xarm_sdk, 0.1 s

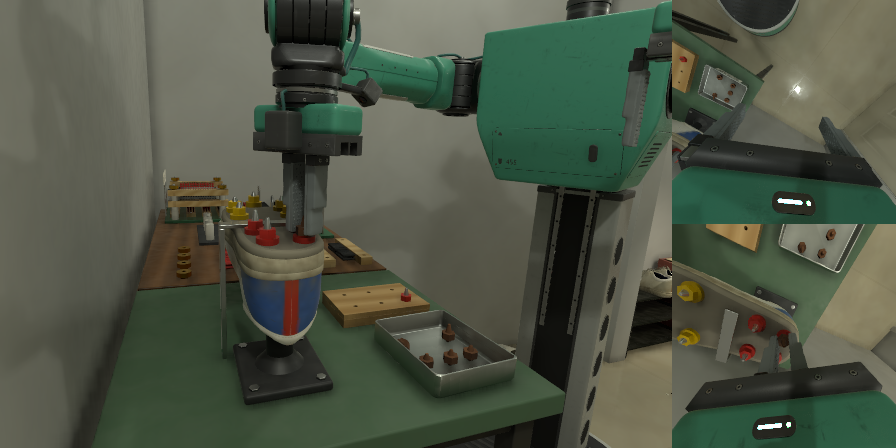R 717 -41 191, 1 0 -100, -16 99 0, 15. L 473 253 295, -1 0 -100, 0 100 0, 110. Camera 1001 299 286, -68 -70 -21, -72 69 4
right.set_servo_cartesian([717.3, -40.8, 191.3, 179.8, 0.5, -170.5])
right.set_gripper_position(117)
left.set_servo_cartesian([473.5, 253.2, 295.1, -180.0, -0.4, -180.0])
left.set_gripper_position(850)

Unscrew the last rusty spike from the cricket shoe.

right.set_servo_cartesian([717.0, -41.4, 190.1, 179.8, 0.4, -157.5])
right.set_gripper_position(233)
left.set_servo_cartesian([473.7, 252.7, 295.1, -180.1, -0.4, -180.0])
